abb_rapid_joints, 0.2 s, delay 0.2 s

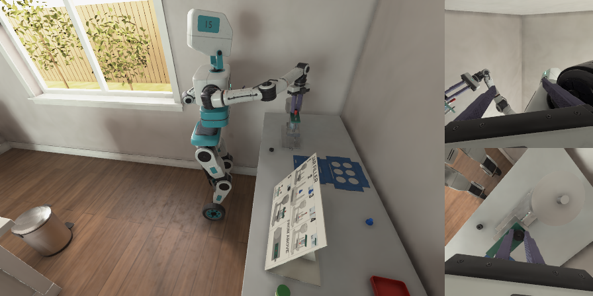R joints 99 9 -86 57 -86 99 -69, 566 -61 217, 0 0 -100, 88 47 0, 29. L joints -59 -8 20 137 -22 84 -50, 179 189 328, 44 -46 77, -79 22 58, 128. Torso joints 375. Base. Camera 233 -1278 823, -10 79 -60, 99 8 -6
T_ROB_R: MoveAbsJ [98.7,9.2,-86.2,57.5,-85.6,98.7,-69.1], vmax, fine, tool0;
T_ROB_R: g_MoveTo 28.6;
T_ROB_L: MoveAbsJ [-59.3,-7.8,20.2,137.4,-22.3,84.2,-50.0], vmax, fine, tool0;
T_ROB_L: g_MoveTo 128.0;
Set_torso [374.5];
Set_base [0.0,0.0,0.0];

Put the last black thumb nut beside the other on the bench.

T_ROB_R: MoveAbsJ [99.0,9.1,-85.8,57.1,-85.6,99.3,-83.8], vmax, fine, tool0;
T_ROB_R: g_MoveTo 0.1;
